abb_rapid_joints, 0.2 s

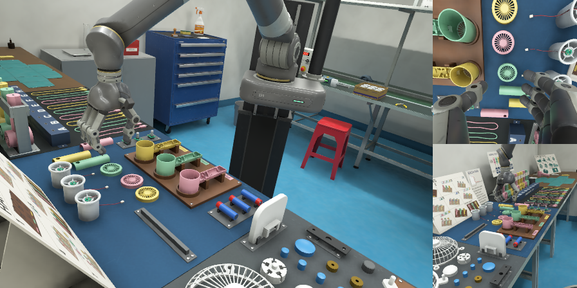R joints 22 48 -38 95 20 59 -54, 442 -435 100, -2 1 -100, 81 -59 -2, 70, tips 0 -48 176, 30 46 178, 0 46 178, -30 45 178. Torso joints 810. Base. Camera 1206 -51 502, -90 -10 -42, -16 98 12
MoveAbsJ [21.5,48.3,-37.7,95.2,20.1,59.1,-54.0], vmax, fine, tool0;
g_MoveTo 70.4;
Set_thumb [0.0,-48.0,175.9];
Set_index [30.3,45.5,177.7];
Set_middle [0.0,45.8,178.0];
Set_ring [-30.3,45.3,177.6];
Set_torso [810.4];
Set_base [0.0,0.0,0.0];

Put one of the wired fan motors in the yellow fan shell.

MoveAbsJ [23.9,53.2,-36.8,84.8,18.4,64.3,-52.5], vmax, fine, tool0;
g_MoveTo 70.8;
Set_thumb [0.0,-48.3,175.9];
Set_index [30.3,45.9,177.7];
Set_middle [0.0,45.7,178.4];
Set_ring [-30.3,45.6,177.6];
Set_base [0.1,0.0,0.0];
